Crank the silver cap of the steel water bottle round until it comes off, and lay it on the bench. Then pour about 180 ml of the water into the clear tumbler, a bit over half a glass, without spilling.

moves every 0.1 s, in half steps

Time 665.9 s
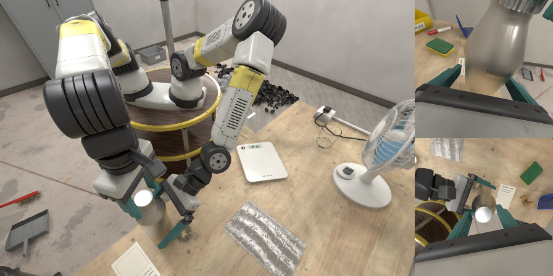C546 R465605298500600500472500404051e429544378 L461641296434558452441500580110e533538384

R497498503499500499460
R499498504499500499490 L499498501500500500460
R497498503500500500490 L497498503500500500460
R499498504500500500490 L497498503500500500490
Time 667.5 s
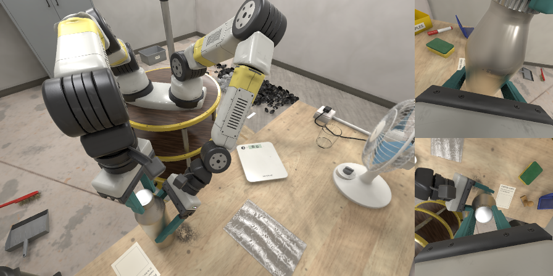C546 R465605299500600500472500404041e428543379 L461641296434558452441500581077e533538384

hold
L499498501
R497498506500488500500
R497496506500472500500
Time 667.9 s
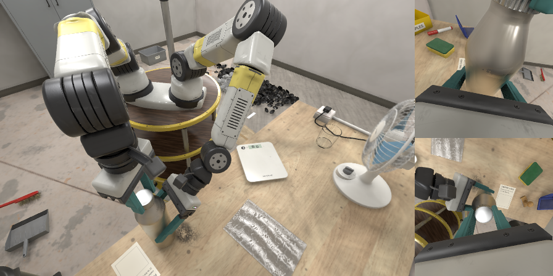C546 R465605299500600500475500403041e428542379 L461641296434558451441500580077e533538384

R497496506500454500500
R497496506500436500500
R497496506500416500500
R497496506500400500500
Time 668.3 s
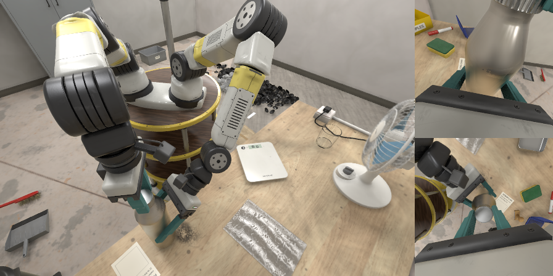C546 R465605299500600499521499402041e427542379 L461641296434557451441500580077e533539384

R497496506500392500500
R497496506500390500500
R497496506500390500500
R496496504501392501500
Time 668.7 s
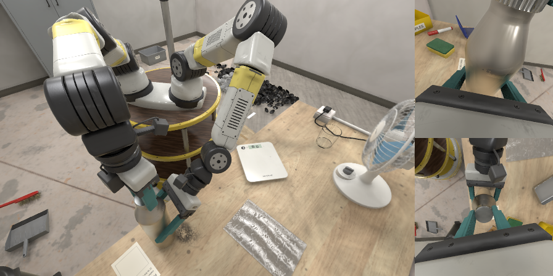C546 R465605299500600499586500448041e425543378 L461641296434557451441500581077e533539384

R497496503503392500500
R499496504501390499500
R497496506500390500500e490514490
R497496506500392500500
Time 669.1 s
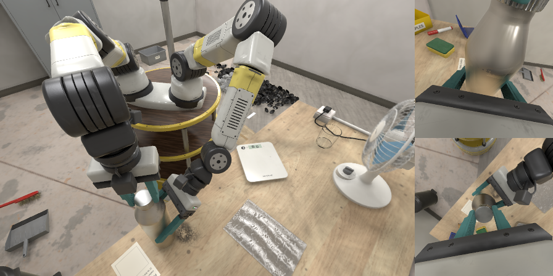C546 R465605299500600500596500528041e423545377 L461641295434557451441500581077e533538384

R499496504501392499500 L497498503500500500500
R499496504501390499500
R497496506500390500500
R497496506501392499500
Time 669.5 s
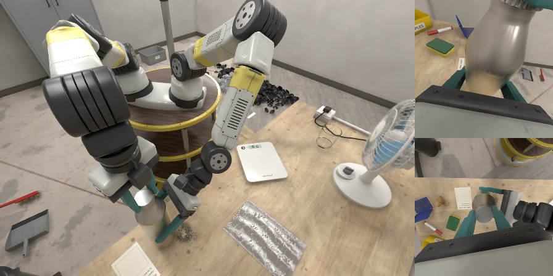C546 R465604299499600500545501589041e422546376 L461641296434557451441500581077e533538384

R500496506501392499500
R500496506501390499500
R499496507501390499500
R497496506501390499500
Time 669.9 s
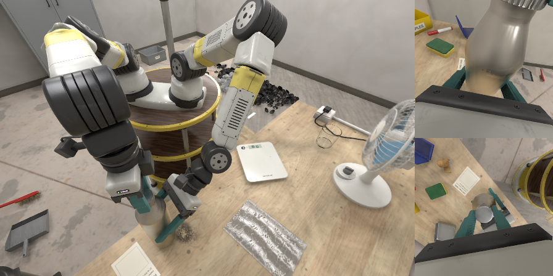C546 R465604299500600500466500594041e421547375 L461641296434557451441500581077e533539384

R499496507501390499500
R499496507500392500500e501520490
R499496507500392500500
R497496506503392500500
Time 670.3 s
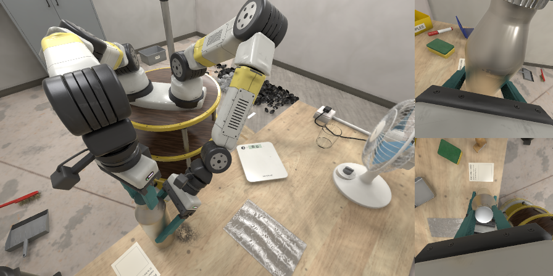C546 R465604299500600499408500539041e419548374 L461641296434557451441501581077e534539384

R497496506503404500500
R497498506500422500500
R497496506500450500500
R497490506
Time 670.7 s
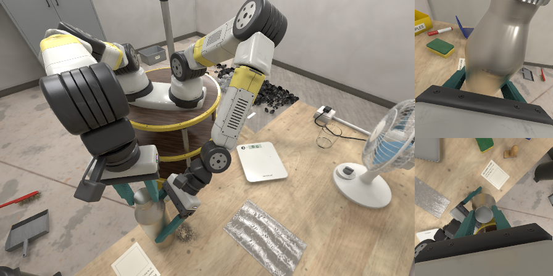C546 R465603299500600500402500482041e419549373 L461641296434557451441500581077e533539384

R500490506
hold
R497498506500500500500
hold
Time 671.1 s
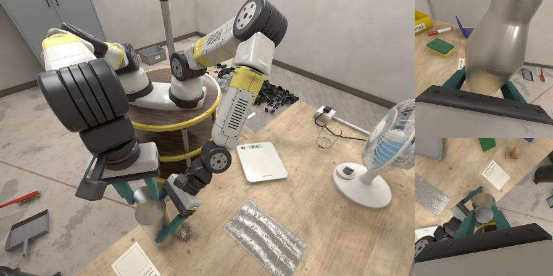C546 R465602299500600500402500481041e420549373 L461641296434557451441500581077e533539384

hold
R497496506
R497494506
R499488504
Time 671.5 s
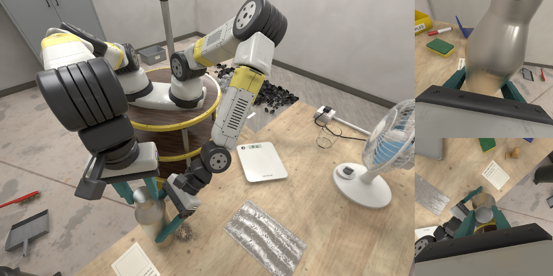C546 R465602299500600500402500481041e420549373 L461641296434557451441501581077e533539384

R497482506
R493474507
R485466505
R464470510 L502492504
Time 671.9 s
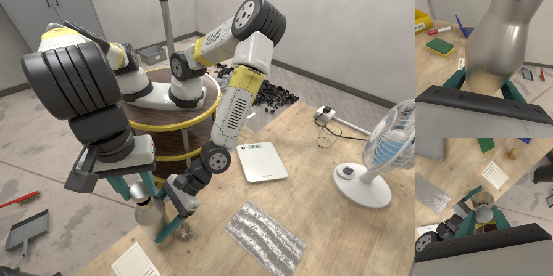C546 R464597299500600500402500481041e422548374 L461641295434558452441500581077e533538384

R436480517 L502484504
R413494520 L502464507
R406508522e396472513 L508448512
R430536523 L526436524500496503500
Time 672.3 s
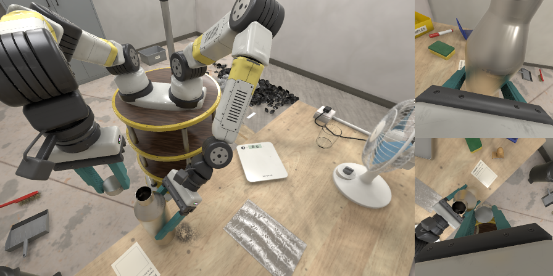C546 R450595302500600500402500481041e402540377 L462637296434558452441500581077e530533387

R468570520 L548438536503492506500
R509588514 L565454547506488508500
R533590509 L574474555507486510500
R544590505 L577488561507486510500
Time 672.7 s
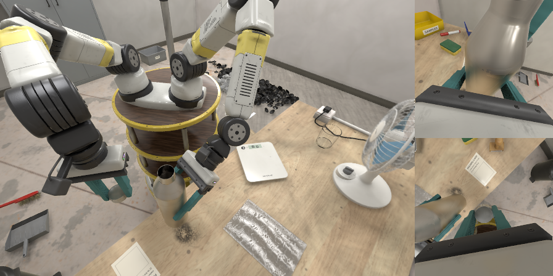C546 R447613305500600500402500481041e395542376 L475626306435556449434493575077e531522400

R548588504 L579496562507486510500
R547588505 L577498561507486510500e524492544
R547586505 L579498559507484510500e523494543
R544588505 L580496561509484511500e514492540
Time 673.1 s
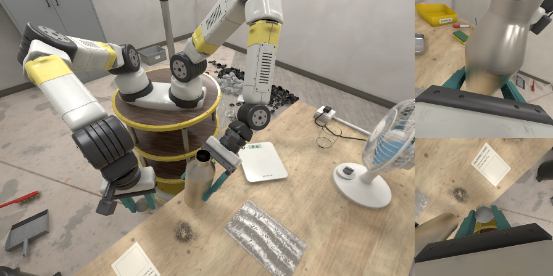C546 R458633305500600500402500481041e401550371 L493626319437555445427484567077e534519411

R540590504 L579496562509484511500
R534592504 L580498561508482512500
R524592503e519558479 L580498561508482512500
R517582502 L579498559510482512500
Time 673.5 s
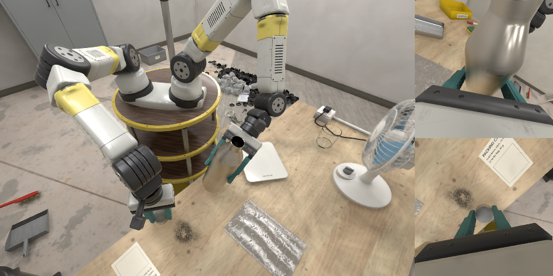C546 R465653306499600500402500481041e406561367 L510626332440553440421473555077e536517420

R509568502 L574498558510484512500
R503548503 L567498551507486510500
R500532503 L555498543506486508500
R497518503 L538496530505490507500
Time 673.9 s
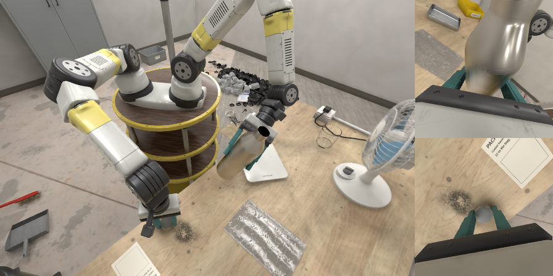C546 R467665306500600500402500481041e408567365 L525626343443552437418463544077e538516426

R497508503 L523496519503494506500
R499502501 L510498510
R499500501 L503498506
hold
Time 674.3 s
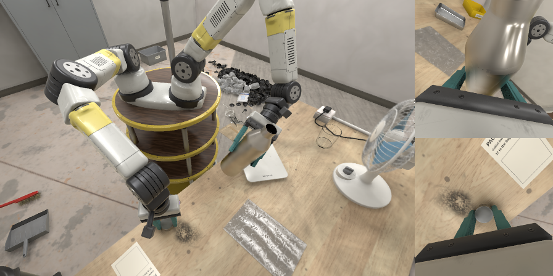C546 R467666306500600500402500481041e408568365 L528627345444552436418461541077e538516426

hold
R499498501
hold
hold
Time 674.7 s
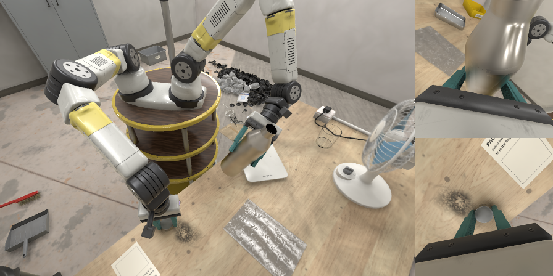C546 R467666306500600500402500481041e408568365 L528627345444552436418461541077e538516426

hold
hold
R497498503500500500524 L506496508501498501500
L513496515503496503500
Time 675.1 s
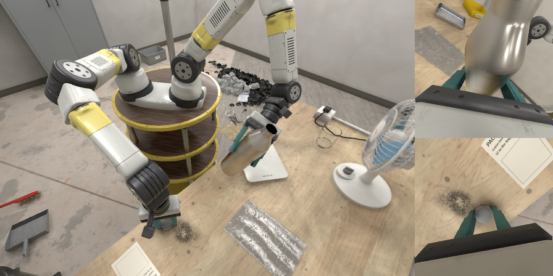C546 R467666306500600500402500481041e408568365 L529627345444552436417461540077e538516427

R499496501 L528496526503492506500
L542496534506490508500
R500490503 L560496544507486510500
R500484503 L569498553508482512500
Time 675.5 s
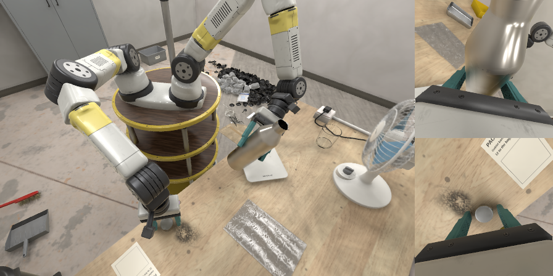C546 R467666306500600500402500481065e408568365 L538627352446552434417455532077e540517429

R499472501 L574500558509480514500
R497462503 L579502559512480514500
R493448505496500499500 L577504561512480514500
R487436505489500498500 L577506561510480515500
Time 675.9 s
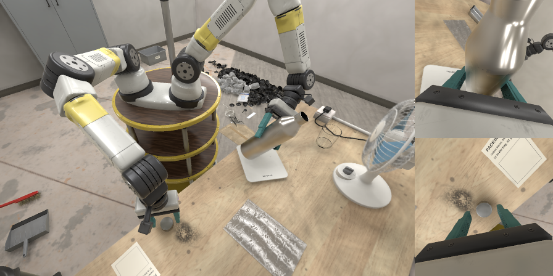C546 R467658306500600499402500481065e407563366 L555628365451552430418444516077e544519434

R475432507480500495500 L577508561510478515500
R464436510471500493500 L579510559512478514500
R454448512466500493500 L577510558512478514500e528526523
R452462513466500493500 L579510559512478514500
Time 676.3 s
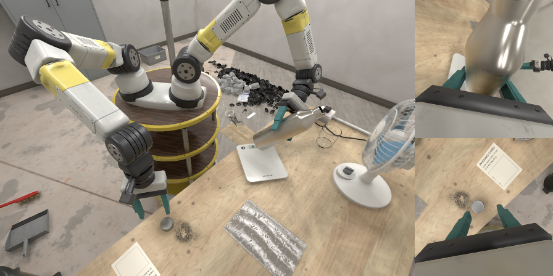C546 R460645307504598479402500481065e394544375 L572631377457554428424435498077e550524438

R452470516467500491500e451430553 L579512559512478514500
R450472516467500491500e461434557 L576512559510478515500
R447472516466500493500e475432559 L574510558512476517500
R448470518466500493500e485436560 L571510555512476517500
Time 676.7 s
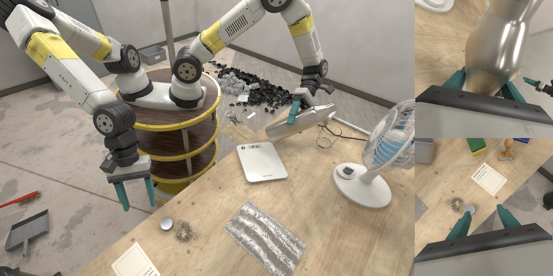C546 R449638310510589455402501481065e386528388 L589634390463556426434428479077e556531443

R447470519469500493500e481450556 L551512545515480519500
R448472520474500493500 L528516531515486525500
R458478516483500495500 L506516514514490526500
R475486509491500498500 L492516506514492526500
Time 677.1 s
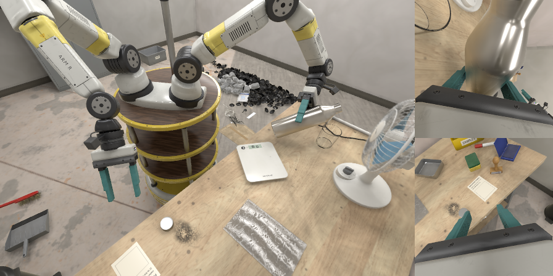C546 R439633314514579440402502480065e380520398 L597637397462557427448422466077e561537443

R487492505496500499500 L489512503512494522500
L489508503508496518500
L492504503505498513500
L494502503503498508500
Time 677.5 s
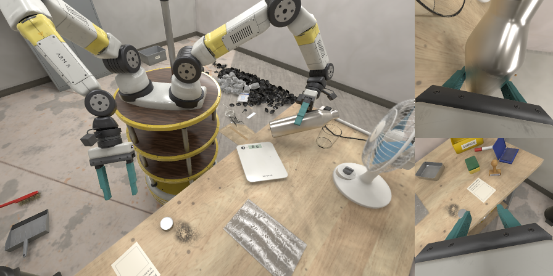C546 R437632314515577437402503480065e379519399 L595641397457557430461418457077e563540441

hold
L499496504500500503500
hold
hold
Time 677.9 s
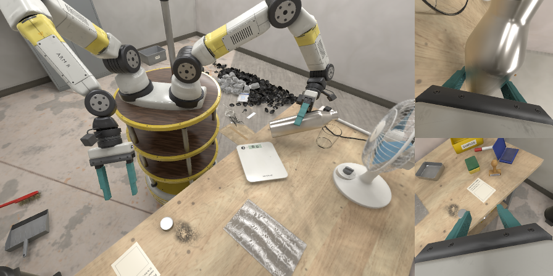C546 R437632314515577437402503480065e379519399 L595641397456557430463418456077e563540441

L499494501
hold
R499500501 L499494501
L499494501
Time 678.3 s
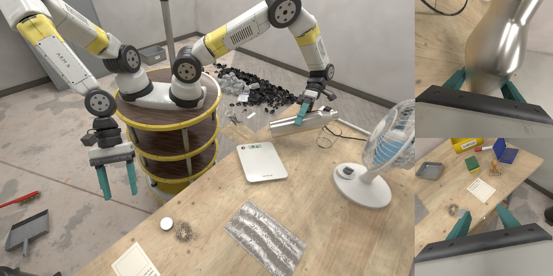C546 R437632314515577438402503480065e379520399 L595641397456557430463418456077e563540441

hold
R499498501
hold
hold
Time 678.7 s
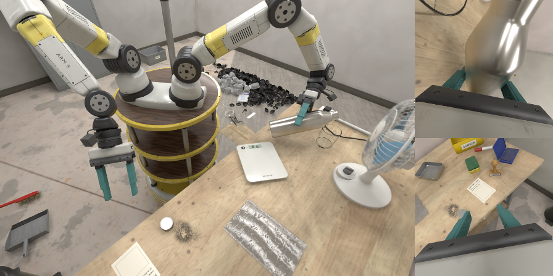C546 R437632314515577437402503480065e379520399 L595641397456557430463418456077e563540441

L494504503503500511500
L492510503508498521500
L494512503508498524500
L494508503506498520500
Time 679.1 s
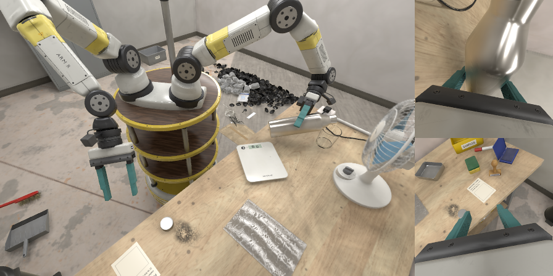C546 R437632314515577438402503480065e379520399 L594643397450554432473416452077e565545440

L493500505505498518500
L494492503505498515500
L497488503503500514500
L497486503502500513500
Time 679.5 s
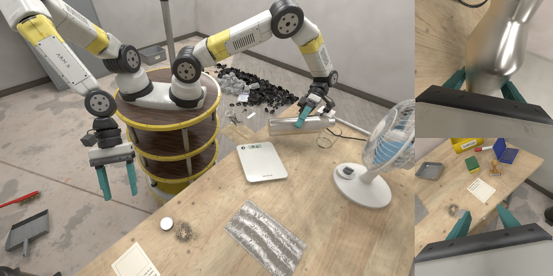C546 R437632314515577438402503480065e379520399 L593643397445551434484416449077e567548439

L497488503502500510500
L497488503502500507500
hold
L500494503499500501500
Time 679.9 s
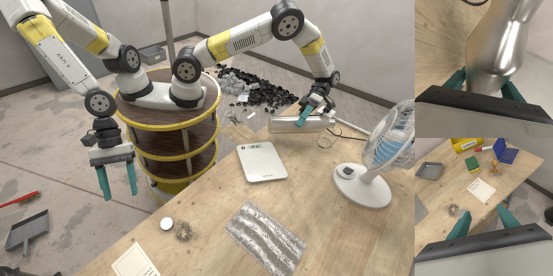C546 R437632314515577438402503480065e379520399 L593642397442549435488416448077e568549438

hold
hold
hold
hold
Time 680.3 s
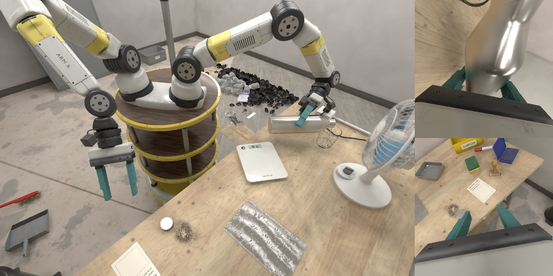C546 R437632314515577438402503480065e379520399 L593642397442548434488415448077e568550439

hold
L497494503500500503500
L497492503
L499492501500500506500
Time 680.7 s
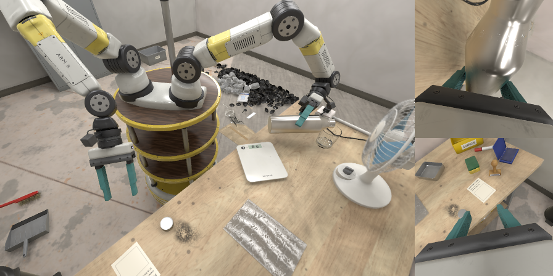C546 R437632314515577438402503480065e379520399 L593642397442548434489415448077e568550439

L499492501
L499492501502500504500
L499490504502500504500
L499492504499500504500
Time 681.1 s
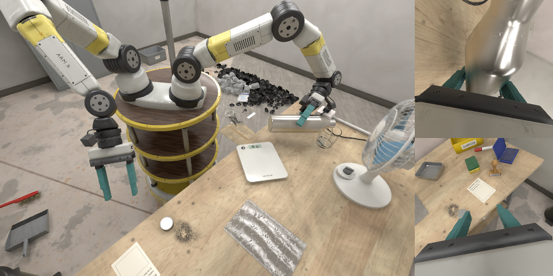C546 R437632314515577438402503480065e379520399 L593640397440546435492415447077e568550438

L499494501499500504500
L499494501
hold
hold
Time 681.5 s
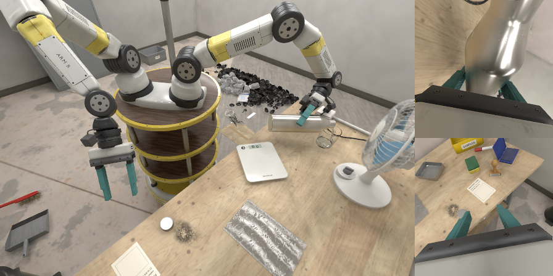C546 R437632314515577438402503480065e379520399 L593640397439545435493415448077e569551438

hold
hold
hold
hold
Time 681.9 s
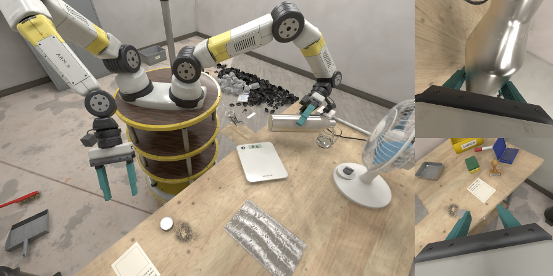C546 R437632314515577438402503480065e379520399 L593640397439545435493415448077e569551438

L499496504
hold
hold
hold
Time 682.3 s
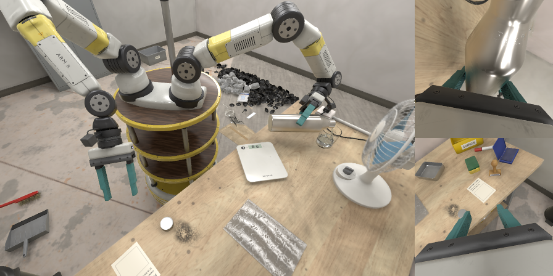C546 R437632314515577438402503480065e379520399 L593640398439545435493415448077e569551438

hold
hold
hold
L500494503500500503500
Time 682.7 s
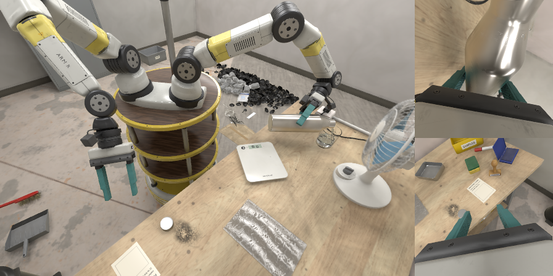C546 R437632314515577438402503480065e379520399 L593640398439545435493415448077e569551438

hold
L499492501500500503500
L499492501499500504500
L499492501
